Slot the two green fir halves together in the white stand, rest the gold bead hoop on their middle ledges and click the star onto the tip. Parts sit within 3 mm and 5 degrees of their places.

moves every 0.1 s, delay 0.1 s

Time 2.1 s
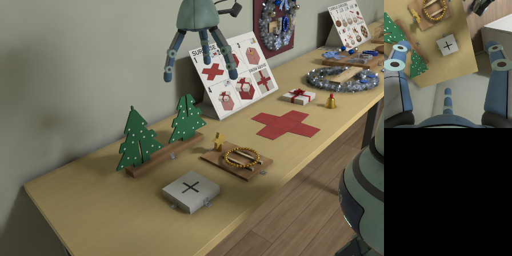C527 R497548413500600500481500402142t500418647i571541647m429541647e572455380

R499500507500504500500t500507500i494497500m506497500
R497502514500509500500t500512500i490494500m510494500
R495505519500513500500t500511500i490494500m510494500
R494507522500516501500t500509499i491495499m509495499
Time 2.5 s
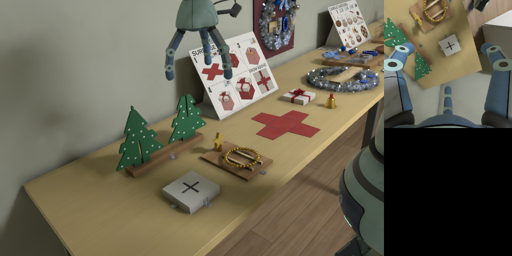C527 R497549418500600500470500405125t500429647i561535647m439535647e570456382

R495508523500518501500t500506500i491495500m509495500
R495508522500519500500t500505500i490495500m510495500
R495508521500519500500t500505500i490494500m510494500
R495509520500518501500t500507500i490494500m510494500
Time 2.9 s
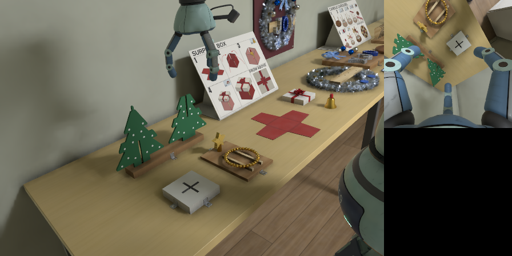C527 R495552427499600500448499415106t500436647i551530647m449530647e566458385

R496509519500518501500t500508500i490494500m510494500
R496508518501519500500t500508500i490494500m510494500
R496508518501519500500t500508500i490494500m510494500
R495508518500519501500t500509500i490494500m510494500
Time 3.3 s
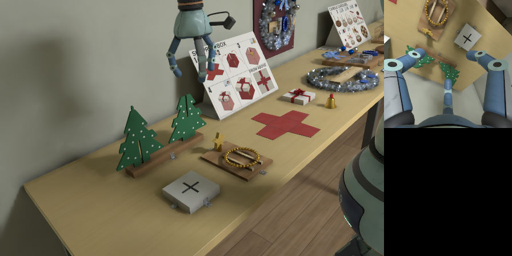C527 R493556436498600500424499435077t500447647i538522647m462522647e560460390

R496508518500518501500t500508500i489494500m511494500
R496508517500518500500t500511500i489494500m511494500
R496508517500519500500t500512500i495497500m505497500
R496508516500518501500t500512500i496498500m504498500
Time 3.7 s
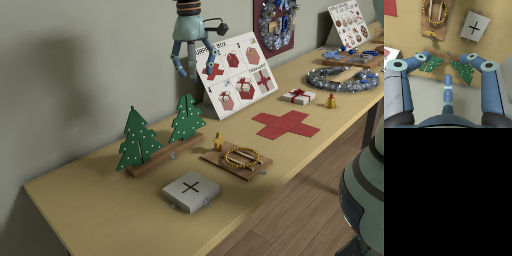C527 R492559443498600500410498456053t500458647i527516647m473516647e557462394

R496508516500518501500t500512500
R497508517500519500500t500507498i488493496m512493496
R496508517500519500500t500504500i499499500m501499500
R496508516500518501500
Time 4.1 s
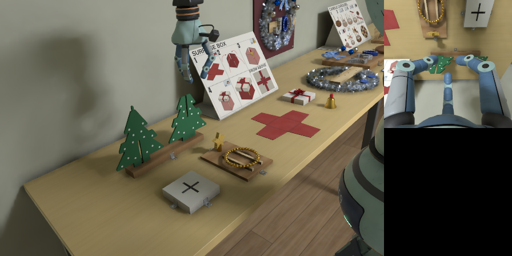C527 R491562450497600500402498482034t500471646i520512645m480512645e554465398

R496509516501518501500
R496509517501519500500
R496509517500519500500
R496509517500518501500
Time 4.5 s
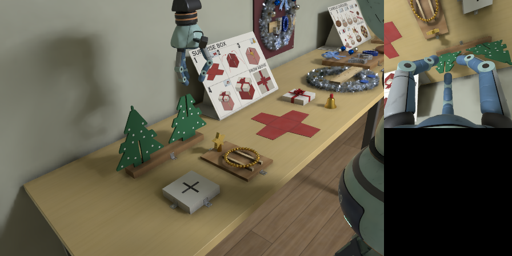C527 R489566458497600501401497510039t500472647i523514647m476514647e551468403

R496509518500519501500
R496509518500519501500
R496511518500518500500
R495511519500518500500
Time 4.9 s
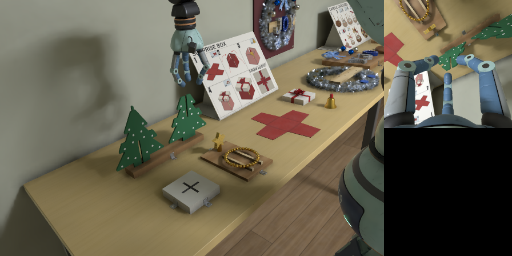C527 R488570466497600502407496538039t500472647i524514647m476514647e548472408

R495511520500518501500
R495513520500519501500
R495514520500518500500
R495514520501516500500
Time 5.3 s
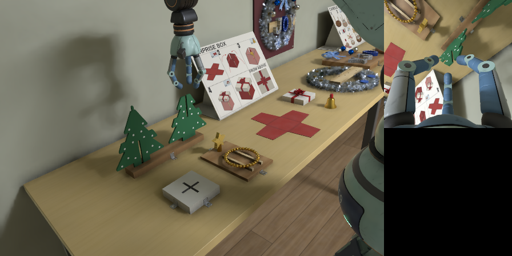C527 R486576475497600502423497564039t500472647i524514647m476514647e543480416

R497514516501512501500
R498513511500507501500
R499508506500504500500
hold
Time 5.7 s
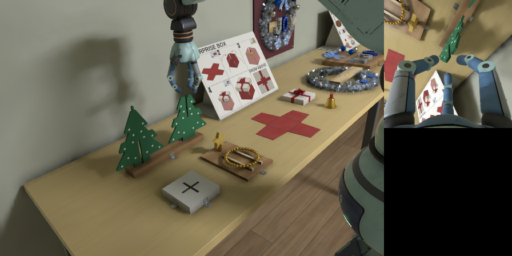C527 R485581481497600503432496574039t500472647i524514647m476514647e541484420

hold
hold
hold
R501507502500500501500t500506500i495497500m505497500
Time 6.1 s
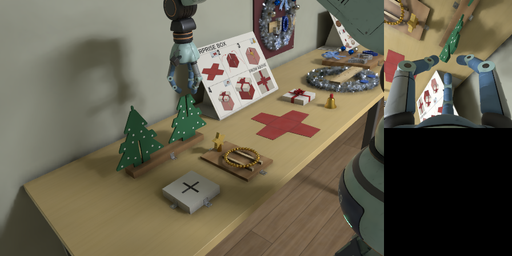C527 R485581481497600503432496574039t500472647i524514647m476514647e541484420

R503515503
R502519503t500506500i495497500m505497500
R500518502t500506500i495497500m505497500
R499517500t500506500i495497500m505497500
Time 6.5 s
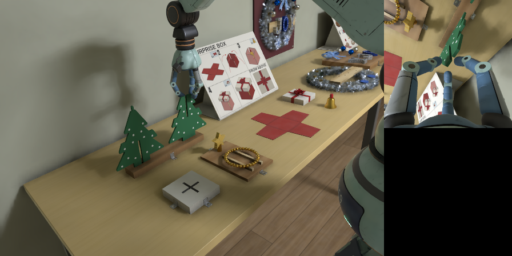C527 R486588482497600503433496574027t500478647i519511647m481511647e540486422

R500514500t500506500i495497500m505497500
R500509500t500506500i495497500m505497500
Rt500506500i495497500m505497500
Rt500506500i495497500m505497500
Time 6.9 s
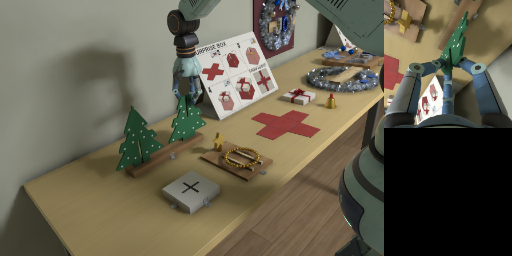C527 R486593482496600503433495574013t500486647i513507647m487507647e539489423

Rt500501499i494497499
Rt500500499i494496499m501499499
Ri494496499
Rt500505498i496497497m505496497
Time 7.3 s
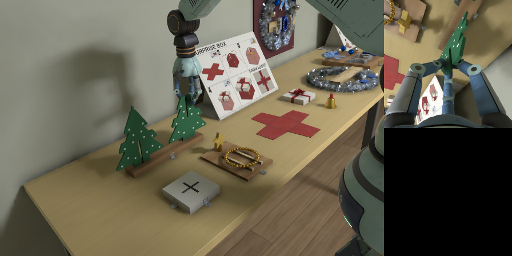C527 R486593482496600503433495574007t500486647i507505648m490506647e539488423

Rt500512494i489492491m514492492
Rt500518491i483488486m520488487
Rt500519490i481487485m520487485
R500500500m519488486
hold
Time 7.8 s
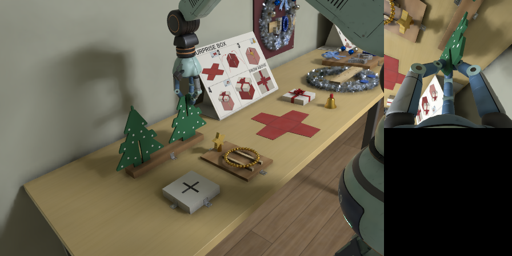C527 R486593482496600503433495574001t500488646i505505646m494505645e539489423

hold
R500490500
R501480499
R501477495501497500500
R501482490500494500500
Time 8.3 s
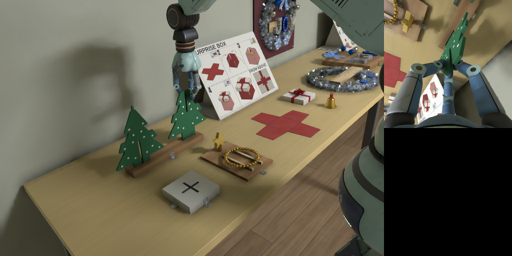C527 R486586481496600503431495573001t500488647i505505646m494505645e540485421

R499488482500490500500
R498493475500487500500
R499496471500484500500
R500496470499482499500
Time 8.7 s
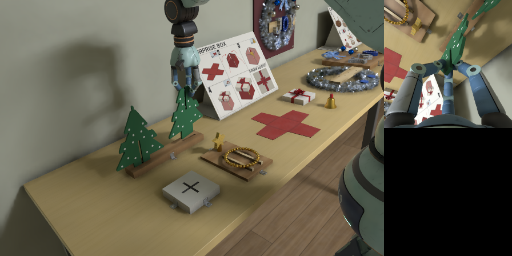C527 R485583473496600503421495561001t500488647i505505646m494505645e542481417

R499497472499482499500
R499498474499481499500
R499499475500482500500
R499499475500482500500
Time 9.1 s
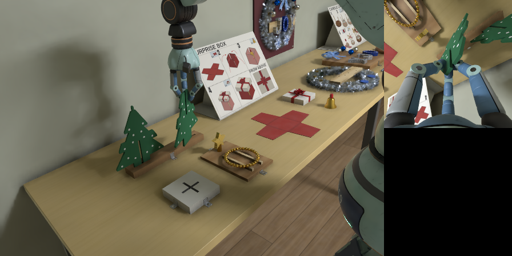C527 R484582461496600502407496537001t500488647i505505646m494505645e543477410

R499498475499482499500
R499499477499482499500
R499499477499482500500
R499499477500482500500
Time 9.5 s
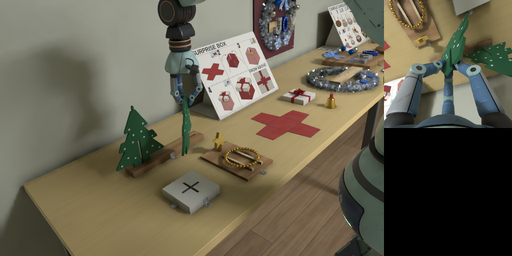C527 R483581450497600500401497511001t500488647i505505646m494505645e544474405

R500499476500482499500
R499499476499482499500
R499500476499481499500
R499501476500481500500
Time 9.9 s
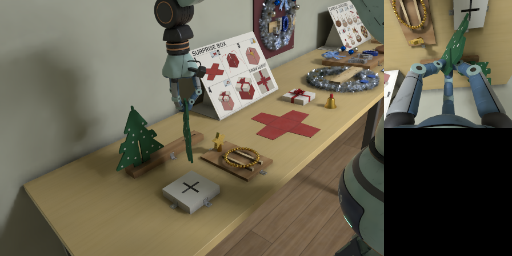C527 R482581439498600499402498480001t500488647i505505646m494505645e544471399

R499500475500482500500
R499500474499482500500
R499501473499482499500
R499502472500482499500
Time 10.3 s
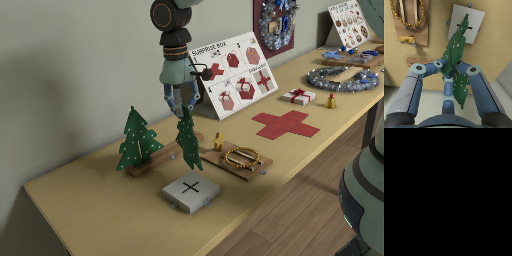C527 R481582427498600498411498454001t500488647i505505646m494505645e545469395

R499503472500483500500
R499504472499485500500
R499506476499488500500
R499508483500492500500
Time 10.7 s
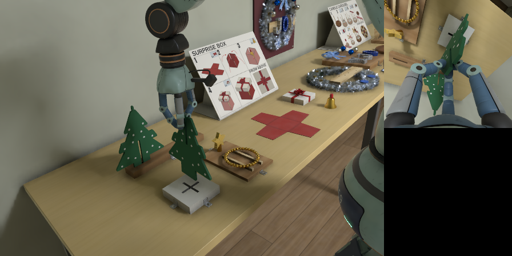C527 R480583416499600498424498435001t500488647i505505646m494505645e545468390

R500506491
hold
hold
hold
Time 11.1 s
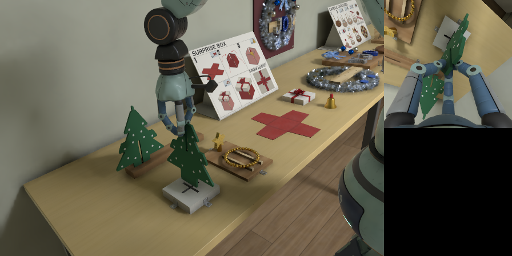C527 R480585413499600498426498433001t500488647i505505646m494505645e544468390

R501503499
R501507498
R501509498
R500509499
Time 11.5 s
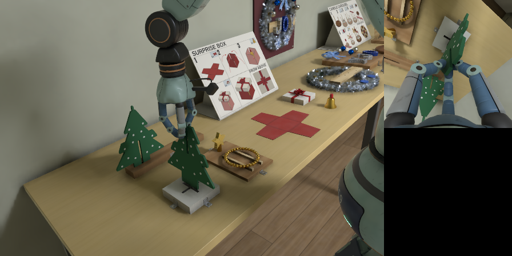C527 R480588413499600498426498433001t500488647i505505646m494505645e543469390

R499509500500500499500
R499511500
R498512500499500498500
R498512501
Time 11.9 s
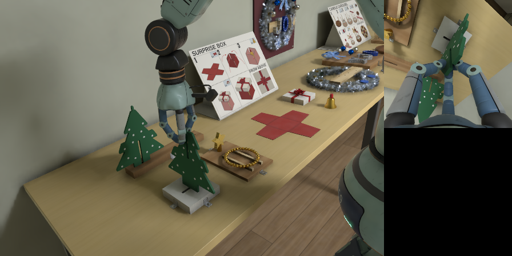C527 R480591413500600498426499433001t500488647i505505646m494505645e541471391

R499509501
R500505500
hold
hold
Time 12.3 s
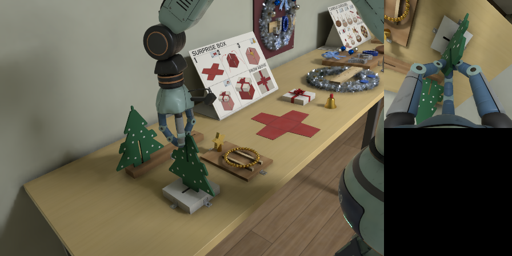C527 R479593413501600497426499433001t500488646i505505645m494505645e539472391

Rt500509496i490493494m510494494
Rt500499500i499500500m501500500
Rt500498500i502501500m498501500
Rt500496500i503502500m497502500
Rt500493500i508504500m493503500
Rt500493499i508503500m493503500
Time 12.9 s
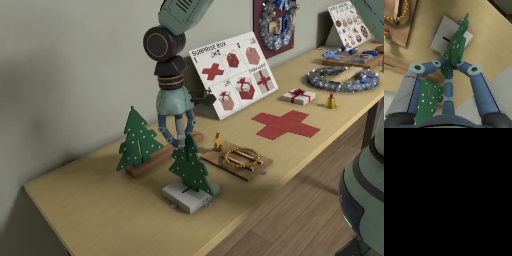C527 R479594413502600497426499433007t500485647i507506646m492506646e538473392

Rt500498500m494502501
Ri504501501m496501501
hold
hold
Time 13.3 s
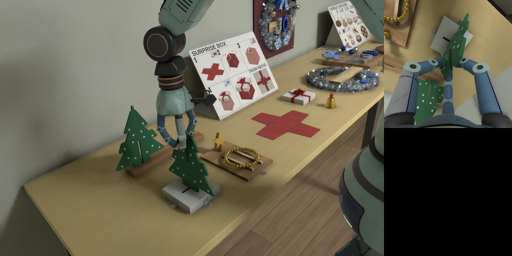C527 R479594413501600497426499433021t500481647i516509647m485509646e538473392

Ri501500500
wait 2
R500488500500501499500t500491500i508505500m491505500
R499477501500502500500
R496476503500507500500m493504500
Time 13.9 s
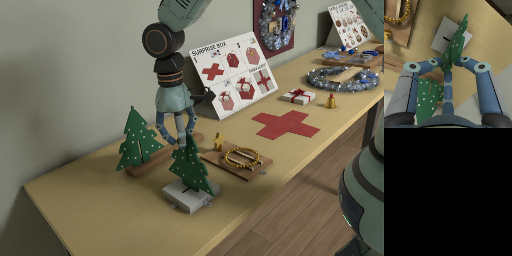C527 R479590413502600497425500433030t500476647i520511647m480511646e539472391

R493480506500512500500
R489484509500516500500
R487485510501518500500
R486487511501519501500
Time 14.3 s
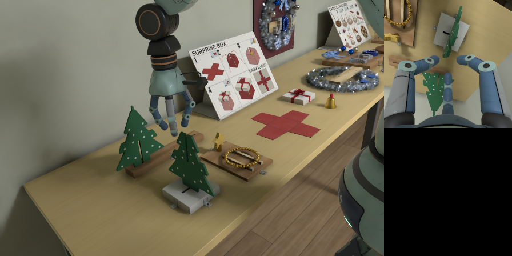C527 R476582416501600497414499449040t500472647i524514647m476514647e542470391

R486489512501519501500
R486491512500519500500
R486492511500519500500
R487493510501518501500
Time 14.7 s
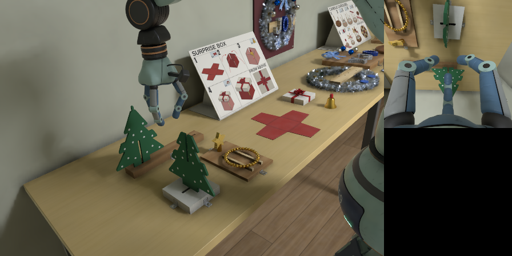C527 R470577422500600498402499479040t500472647i524514647m476514647e540472393

R487493510501519501500
R487494510500518501500
R486494511501518501500
R486494512501519501500
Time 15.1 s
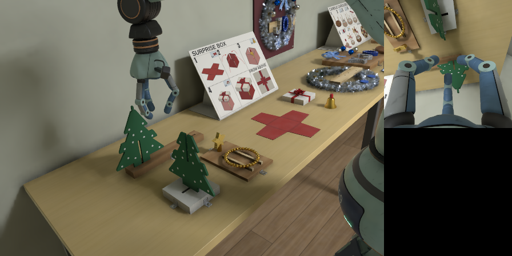C527 R464574427498600499400498507040t500472647i524514647m476514647e537475395

R487495511500519501500
R487495511500519500500
R485495511501519500500
R485496512501518501500
